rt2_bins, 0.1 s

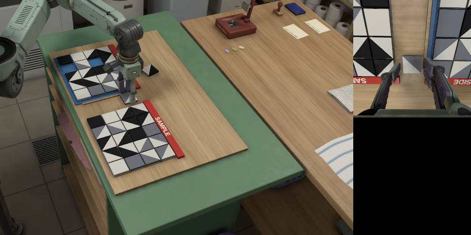R 618 -69 46, 0 0 -100, -1 100 0, 56. Base. Camera 179 -1139 1081, 37 61 -70, 89 -45 8

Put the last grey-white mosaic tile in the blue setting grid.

0 128 128 126 128 128 128 135 128 128 128
